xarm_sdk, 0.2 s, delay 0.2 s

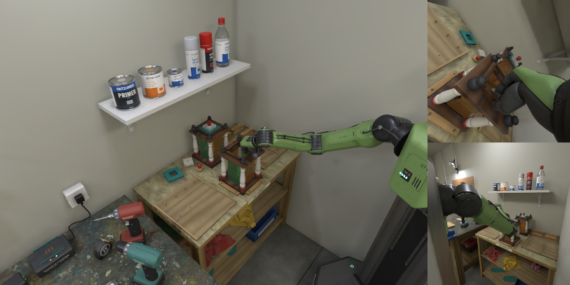R 462 -551 225, -28 -27 -92, 55 -83 7, 7, tips 15 35 124, 24 58 125, 6 57 125, -10 41 59. Base. Camera 877 442 1067, -18 -79 -58, -96 26 -5
arm.set_servo_cartesian([461.6, -550.7, 224.7, 175.5, 22.5, 31.6])
arm.set_gripper_position(63)
arm.move_thumb(15.4, 35.4, 124.3)
arm.move_index(23.7, 57.6, 125.2)
arm.move_middle(5.9, 57.3, 125.4)
arm.move_ring(-9.8, 40.6, 58.8)
base.move(0.0, 0.0, 0.0)

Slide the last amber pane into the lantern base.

arm.set_servo_cartesian([461.7, -550.7, 226.4, 175.6, 21.6, 29.6])
arm.set_gripper_position(0)
arm.move_thumb(17.4, 52.5, 118.5)
arm.move_index(22.2, 50.8, 122.9)
arm.move_middle(5.4, 48.4, 121.4)
arm.move_ring(-9.9, 42.3, 55.7)
